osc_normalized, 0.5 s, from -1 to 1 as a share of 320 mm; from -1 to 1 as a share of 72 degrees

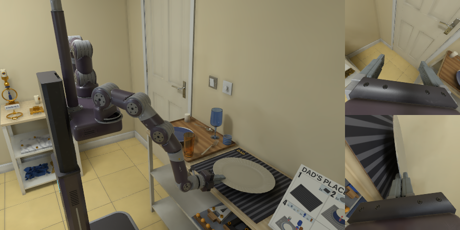R 508 -514 864, 97 -13 -18, 18 -2 98, 7. L 220 526 1094, 73 45 -51, 55 -84 3, 94. Base. Camera -253 -1268 1674, 48 78 -40, 85 -53 0

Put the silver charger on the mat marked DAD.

[0.000, -0.002, -0.084, 0.005, 0.038, -0.002, 1.00, -0.001, 0.001, 0.000, 0.000, 0.000, 0.000, -1.00, 0.000, 0.000, 0.000]
